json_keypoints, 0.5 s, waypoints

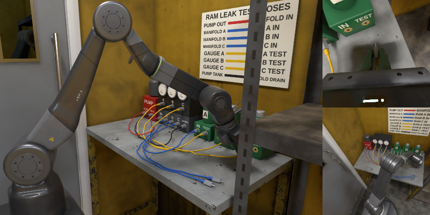R 642 -284 45, 51 -14 -85, -26 -96 0, 15. Base. Camera -31 -711 376, 59 77 -23, 79 -61 0
{"arm": {"points": [580.4, -267.1, 146.1, 646.5, -267.3, 44.5, 637.4, -300.7, 44.5]}, "base": [0.0, 0.0, 0.000]}

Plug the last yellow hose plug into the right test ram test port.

{"arm": {"points": [610.6, -287.4, 146.8, 673.8, -276.5, 44.8, 674.1, -296.5, 44.9]}, "base": [0.1, 0.0, 0.000]}
